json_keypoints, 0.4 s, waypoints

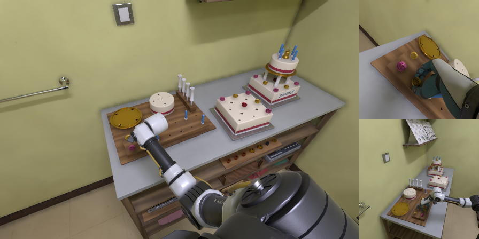R 562 -280 53, 0 0 -100, 100 -2 0, 20, tips 15 26 124, 24 62 125, 6 60 125, -10 41 63, -21 39 57. Base. Head -41 44. Camera 54 -58 717, 54 -47 -70, -66 -76 0
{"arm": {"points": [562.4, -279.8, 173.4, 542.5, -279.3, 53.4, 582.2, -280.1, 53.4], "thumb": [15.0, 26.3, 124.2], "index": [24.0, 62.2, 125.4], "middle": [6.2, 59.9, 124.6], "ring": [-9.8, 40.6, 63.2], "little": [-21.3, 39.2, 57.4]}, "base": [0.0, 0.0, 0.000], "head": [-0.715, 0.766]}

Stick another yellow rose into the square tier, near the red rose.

{"arm": {"points": [562.1, -283.2, 219.5, 549.6, -282.7, 99.5, 574.6, -283.3, 99.5], "thumb": [16.0, 35.6, 122.2], "index": [23.1, 56.6, 123.7], "middle": [6.2, 55.0, 123.7], "ring": [-9.7, 40.6, 59.7], "little": [-20.4, 39.7, 54.6]}, "base": [0.0, 0.2, 0.000], "head": [-0.714, 0.766]}
